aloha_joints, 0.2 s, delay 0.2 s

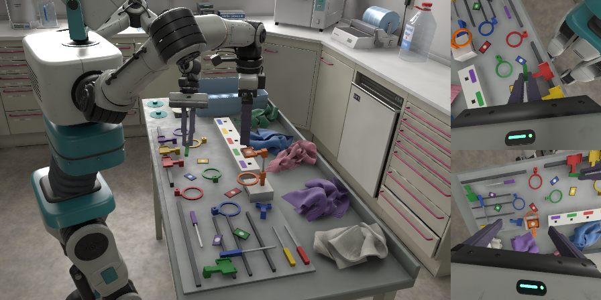R joints -19 132 25 108 -53 79 -114, 400 -330 255, 0 -1 -100, 57 82 -1, 128. L joints 110 13 -122 99 -43 45 -65, 358 -63 97, -25 -40 -88, -84 55 -1, 11. Torso joints 402. Base. Camera -183 -1126 738, 48 73 -49, 85 -53 3
[1.928, 0.223, -2.127, 1.729, -0.756, 0.789, -1.134, 0.08, -0.331, 2.302, 0.431, 1.893, -0.920, 1.371, -1.997, 1.00, 0.402, 0.000, 0.000, 0.000]

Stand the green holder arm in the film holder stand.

[2.087, -0.139, -2.111, 1.479, -0.926, 1.083, -1.338, 0.00, -0.331, 2.301, 0.430, 1.897, -0.922, 1.367, -1.995, 1.00, 0.403, 0.000, 0.000, 0.000]
